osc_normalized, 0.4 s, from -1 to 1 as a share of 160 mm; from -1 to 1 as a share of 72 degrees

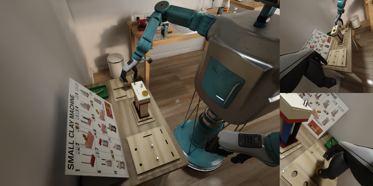R 497 -324 91, -1 0 -100, 100 5 -1, 41, tips 15 19 124, 24 75 125, 7 75 126. L 400 280 253, 0 0 -100, -69 72 0, 35, tips 15 -12 125, 15 -81 126, 7 -43 74. Base. Camera 658 339 667, -22 -65 -72, -94 35 -3

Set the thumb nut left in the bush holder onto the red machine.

[0.005, -0.105, -0.233, -0.003, -0.002, 0.109, 0.13, 0.000, 0.000, 0.000, 0.000, 0.000, 0.000, 0.000, 0.000, 0.000, 0.000, 0.000, 0.000, 0.000, 0.000, 0.000, 0.26, 0.000, 0.000, 0.000, 0.000, 0.000, 0.000, 0.000, 0.000, 0.000, 0.000, 0.000, 0.000]
